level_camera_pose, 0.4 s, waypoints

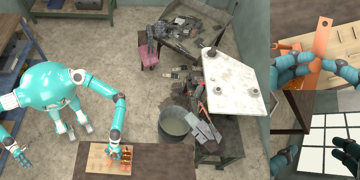R -757 1425 267, 73 18 -66, 13 -98 -12, 60, tips 0 -39 145, 12 38 147, -12 37 146. L -176 1408 320, -13 92 -36, -93 1 36, 10, tips 0 17 129, 12 -9 130, -12 -12 131. Base. Camera 2167, -2 85 52, 100 2 0
R311856317573518434513402488060t500500500i500500500m500500500 L456852330487592464407501536010t500500500i500500500m500500500 B500500500

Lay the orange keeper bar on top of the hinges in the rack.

R311856317573518434513402488059 L469848332506593463400503494000t500485491i500511493m500515492
